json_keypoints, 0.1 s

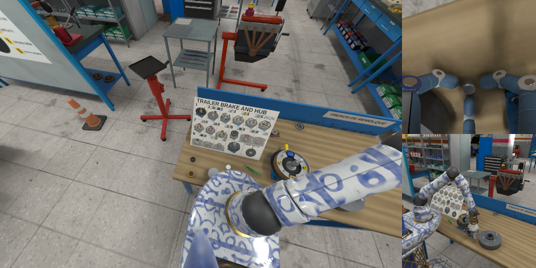R 254 -369 819, 0 0 -100, 70 71 -1, 34, tips 0 -25 132, 21 12 132, -21 13 132. Base. Head 14 59. Camera 6 168 1599, 50 13 -85, 25 -97 0
{"arm": {"points": [254.4, -368.7, 939.0, 235.1, -388.3, 819.2, 272.8, -350.1, 818.9], "thumb": [0.0, -25.0, 132.3], "index": [21.5, 12.5, 132.0], "middle": [-21.0, 12.6, 132.0]}, "base": [0.0, 0.0, 0.000], "head": [0.248, 1.023]}

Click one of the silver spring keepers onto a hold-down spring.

{"arm": {"points": [254.2, -368.7, 938.4, 236.6, -386.6, 818.6, 271.0, -351.7, 818.3], "thumb": [0.0, -20.0, 132.3], "index": [17.5, 10.5, 132.0], "middle": [-18.0, 9.6, 132.0]}}
